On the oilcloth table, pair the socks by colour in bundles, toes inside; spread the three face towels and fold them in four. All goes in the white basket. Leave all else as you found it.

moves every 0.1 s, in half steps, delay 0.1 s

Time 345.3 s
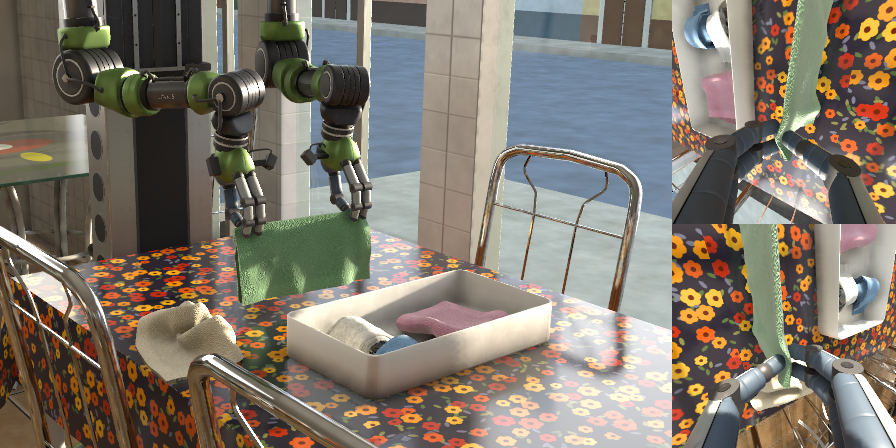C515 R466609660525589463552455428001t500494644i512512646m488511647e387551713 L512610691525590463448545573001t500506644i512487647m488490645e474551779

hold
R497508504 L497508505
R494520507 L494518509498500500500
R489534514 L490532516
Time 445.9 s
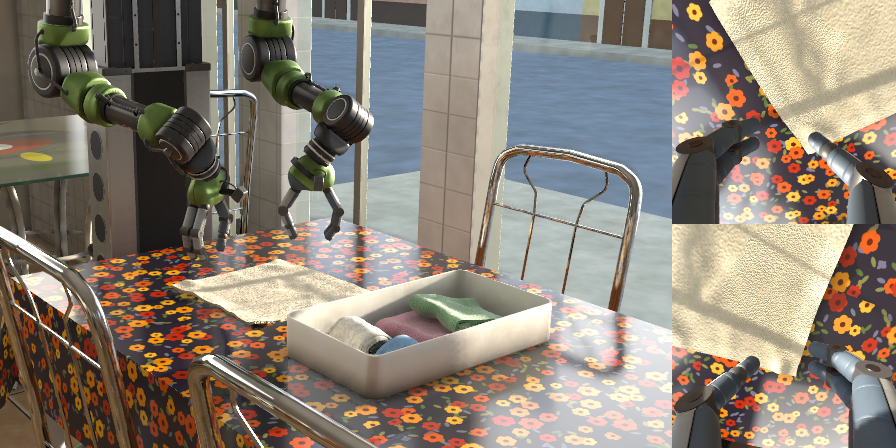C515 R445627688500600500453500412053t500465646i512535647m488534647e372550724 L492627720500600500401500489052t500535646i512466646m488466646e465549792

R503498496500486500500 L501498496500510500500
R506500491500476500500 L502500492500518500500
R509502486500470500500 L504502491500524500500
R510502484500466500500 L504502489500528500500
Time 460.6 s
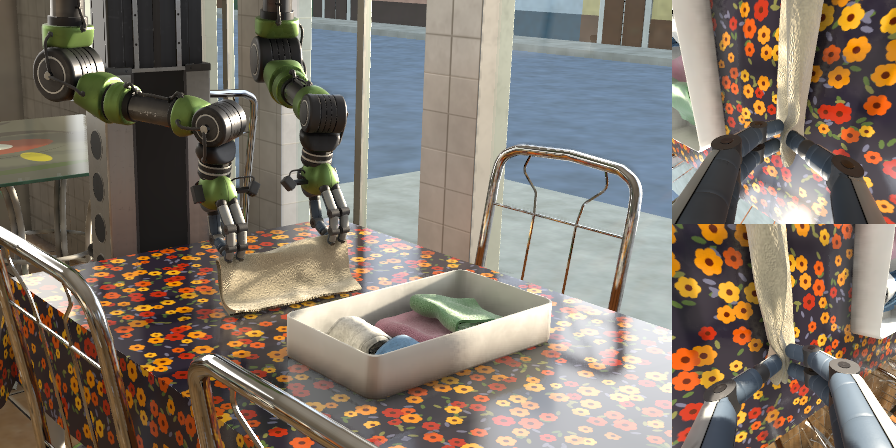C515 R456625673526589462551454427002t500491644i512510646m488510646e376550719 L502625704526589463449545573001t500509644i512491647m488490647e469550792

R474538537504500503500 L476538538504502503500
R474538537505500503500 L475538540504500503500
R474538537505500503500 L473538539505500503500
R471536539507500504500 L473536539507500504500
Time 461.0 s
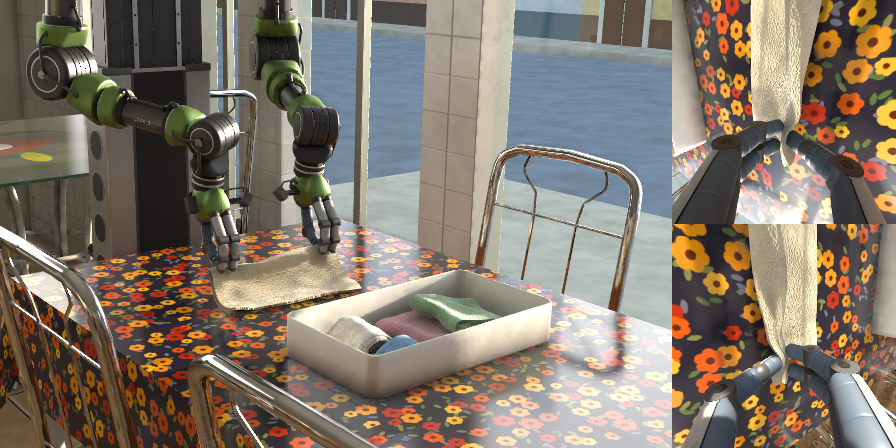C515 R452632679524590464551457426002t500490644i512510646m488510646e372550720 L497632710524590464449543574001t500509644i512491647m488490647e469549796

R474534537507500504500 L474534537507500506500
R474530537507500506500 L476530538507500506500
R476524536507500506500 L476524536507500506500
R479516530507500504500 L479516530507500506500
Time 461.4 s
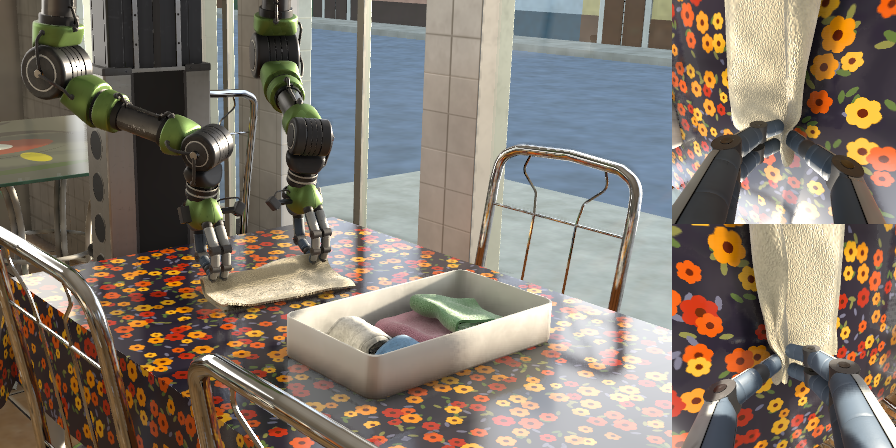C515 R448639686522592468553461424002t500490644i512510646m488510646e370550721 L493639717522592468448539576001t500509644i512491647m488490647e468548799

R483510523505500503500 L482510525505500503500
R489504514
R494502507
R498500502502500500500
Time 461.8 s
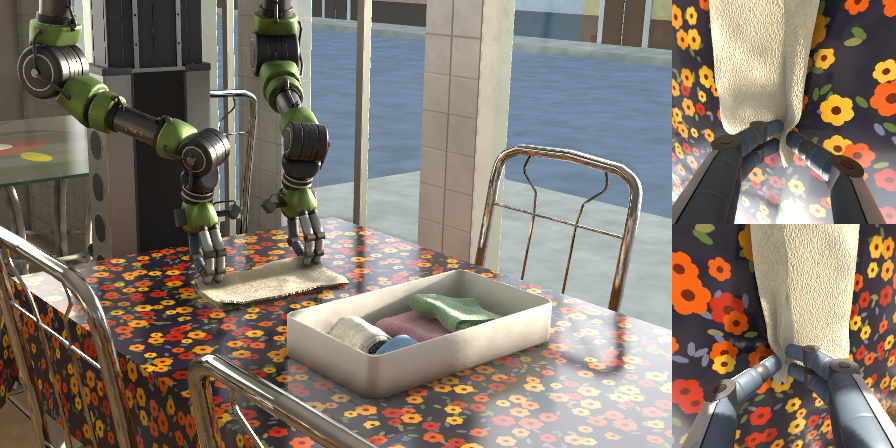C515 R444641690520594471553465423002t500490644i512510646m488510646e369549721 L490641722520594471447535577001t500509644i512491647m488490647e468548800

hold
hold
R498498502t500525486i500479490m500482491 L498498502t500475486m500521489
R497498504t500514492i500489494m500491495 L497498504t500486492i500512493m500511494
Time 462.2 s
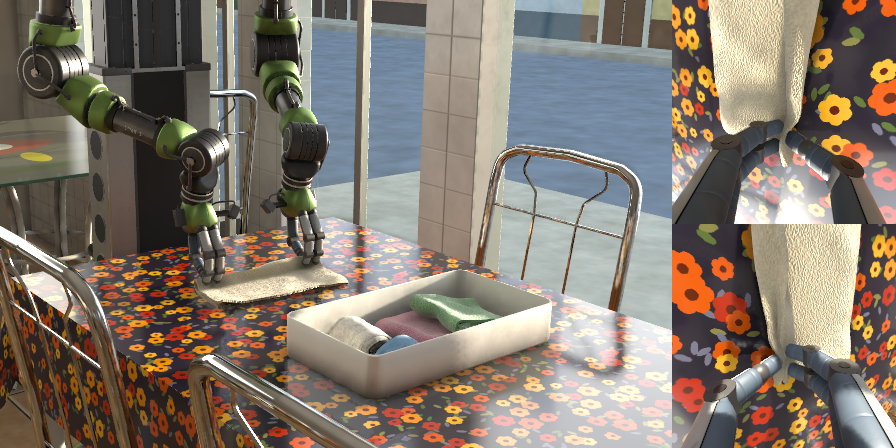C515 R444641690519594472553466423002t500490644i512510646m488510646e369549721 L490641722520594471447535577001t500509644i512491647m488490647e468548800

R497496505t500493499i500508499m500508500 L497496505t500507499i500492498m500493498
R497496505t500479501i500521500m500520501 L496496507t500522501i500479500m500480500
R497496505t500476502i500523501m500522501 L497496505t500525502i500476500m500478501
R497496505t500481501 L497496505m500482501
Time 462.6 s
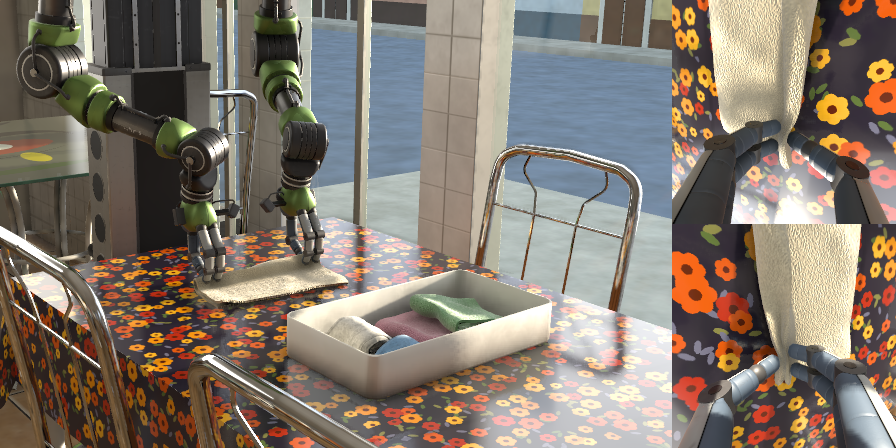C515 R444641691519594472553466423016t500484644i512516646m488517646e368549721 L489640722520594471447535577014t500516644i512485646m488484646e468548801

R495496505t500492500i500507500m500507500 L497496505t500508500i500492500m500492500
R495496505t500498500 L495496505t500501500m500498500
R495496505t500501500 L495496505
R497496505
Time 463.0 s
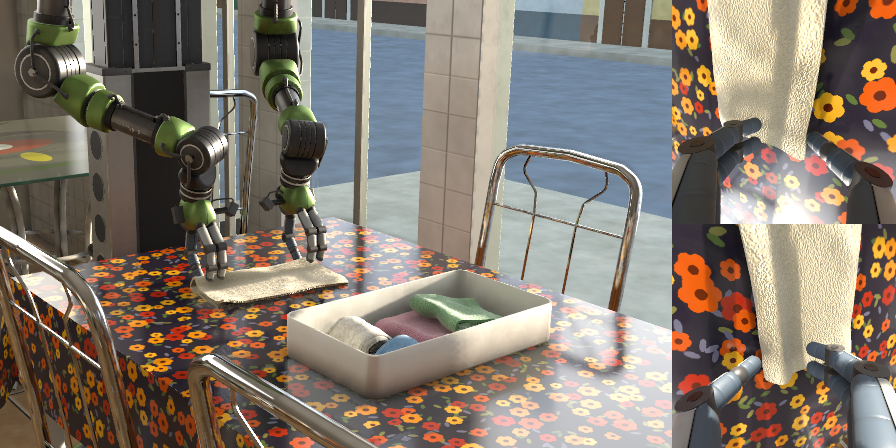C515 R443640692519594472553466423049t500466645i512532646m488532647e367549721 L489640723520594471447535577049t500534645i512467647m488468647e468547802

R497496505 L497496505
R497496505 L497496505
R497496505 L497496505
R497496505 L495496505
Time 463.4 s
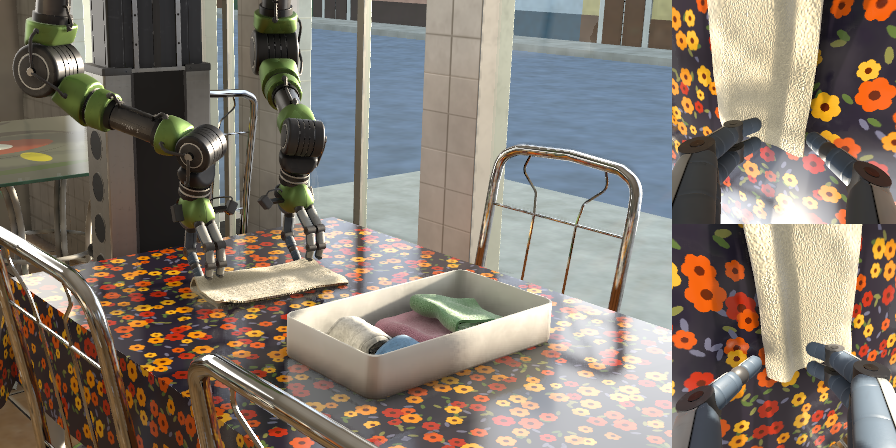C515 R443639692519594472553466423048t500467645i512532646m488532647e366549722 L488639724520594471447535577048t500533646i512467647m488468647e468547803

R497498504
hold
L500500500
hold
